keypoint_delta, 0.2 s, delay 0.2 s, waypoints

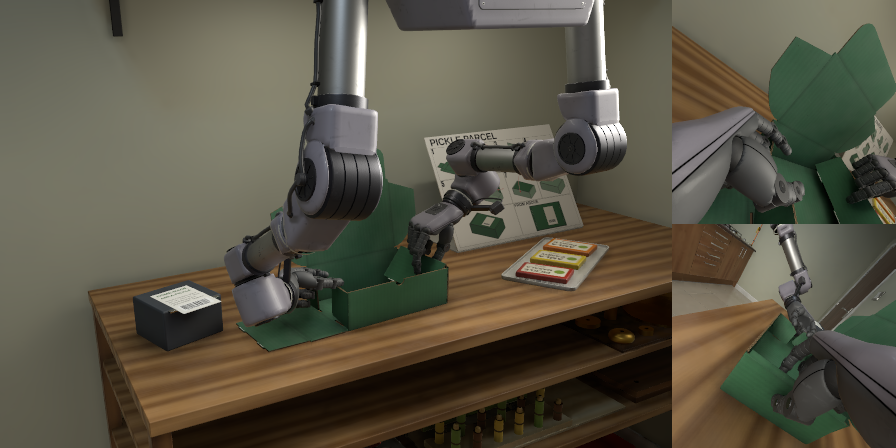R 173 467 1319, -21 97 -13, -82 -25 -51, 9, tips 15 36 124, 23 75 125, 5 44 70, -11 41 63, -27 38 56. L -25 452 1212, 83 22 51, 54 -10 -84, 22, tips 18 -21 124, 23 -72 125, 5 -43 73, -11 -41 65, -27 -38 58. Base. Camera 525, -1 27 96, 100 3 0

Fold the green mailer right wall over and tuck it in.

R525515514443480465460475476t501509497i499490498m500500499r500500500 L500502499503500496498501504t497502500i500498500m500500499r500500500l500500499 B500500500
